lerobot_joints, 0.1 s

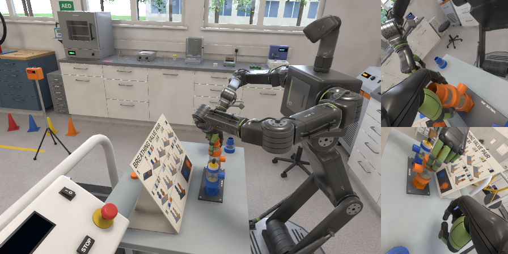R joints 68 57 -84 124 -127 54 -146, 424 -139 109, 1 0 -100, 77 64 0, 0, tips 17 37 105, 20 55 107, 7 45 62, -10 43 55, -22 42 50. L joints 82 27 -89 79 120 -76 -78, 454 50 143, 0 0 -100, 56 83 0, 50, tips 16 -14 124, 24 -79 125, 6 -78 125, -10 -43 56, -22 -42 51. Torso joints 462. Base. Camera 648 983 692, -8 -90 -43, -100 8 3
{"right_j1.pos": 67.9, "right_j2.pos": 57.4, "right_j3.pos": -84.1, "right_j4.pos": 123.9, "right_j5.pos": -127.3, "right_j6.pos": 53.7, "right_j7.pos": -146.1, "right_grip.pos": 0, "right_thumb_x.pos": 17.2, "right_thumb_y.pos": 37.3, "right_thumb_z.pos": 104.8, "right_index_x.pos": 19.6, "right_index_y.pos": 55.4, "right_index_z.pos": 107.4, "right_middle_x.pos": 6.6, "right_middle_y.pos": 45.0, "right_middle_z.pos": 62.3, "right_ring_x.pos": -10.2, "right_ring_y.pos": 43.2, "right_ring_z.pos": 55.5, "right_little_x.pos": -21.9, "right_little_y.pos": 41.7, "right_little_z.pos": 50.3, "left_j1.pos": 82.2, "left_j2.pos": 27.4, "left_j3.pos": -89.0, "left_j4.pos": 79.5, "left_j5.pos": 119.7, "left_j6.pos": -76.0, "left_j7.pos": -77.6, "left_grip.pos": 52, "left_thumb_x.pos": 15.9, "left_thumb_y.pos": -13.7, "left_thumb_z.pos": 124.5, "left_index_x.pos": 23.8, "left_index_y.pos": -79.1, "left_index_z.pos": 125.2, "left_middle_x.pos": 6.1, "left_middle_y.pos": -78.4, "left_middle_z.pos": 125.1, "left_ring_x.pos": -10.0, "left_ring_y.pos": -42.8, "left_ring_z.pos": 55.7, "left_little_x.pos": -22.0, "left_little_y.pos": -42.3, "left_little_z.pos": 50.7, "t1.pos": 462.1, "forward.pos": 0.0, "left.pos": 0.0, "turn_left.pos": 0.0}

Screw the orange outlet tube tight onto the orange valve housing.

{"right_j1.pos": 68.0, "right_j2.pos": 57.4, "right_j3.pos": -84.1, "right_j4.pos": 124.0, "right_j5.pos": -127.2, "right_j6.pos": 53.8, "right_j7.pos": -146.1, "right_grip.pos": 0, "right_thumb_x.pos": 20.2, "right_thumb_y.pos": 58.3, "right_thumb_z.pos": 90.8, "right_index_x.pos": 23.6, "right_index_y.pos": 36.4, "right_index_z.pos": 93.4, "right_middle_x.pos": 6.6, "right_middle_y.pos": 44.5, "right_middle_z.pos": 66.5, "right_ring_x.pos": -10.3, "right_ring_y.pos": 41.7, "right_ring_z.pos": 59.1, "right_little_x.pos": -21.3, "right_little_y.pos": 40.6, "right_little_z.pos": 53.2, "left_j1.pos": 83.0, "left_j2.pos": 19.7, "left_j3.pos": -89.9, "left_j4.pos": 69.5, "left_j5.pos": 121.4, "left_j6.pos": -89.8, "left_j7.pos": -97.1, "left_grip.pos": 37, "left_thumb_x.pos": 15.9, "left_thumb_y.pos": -24.7, "left_thumb_z.pos": 123.5, "left_index_x.pos": 23.8, "left_index_y.pos": -73.1, "left_index_z.pos": 125.2, "left_middle_x.pos": 6.1, "left_middle_y.pos": -73.3, "left_middle_z.pos": 124.1, "left_ring_x.pos": -10.2, "left_ring_y.pos": -43.1, "left_ring_z.pos": 55.6, "left_little_x.pos": -21.6, "left_little_y.pos": -42.3, "left_little_z.pos": 50.6, "t1.pos": 461.5, "forward.pos": 0.1, "left.pos": 0.0, "turn_left.pos": 0.0}
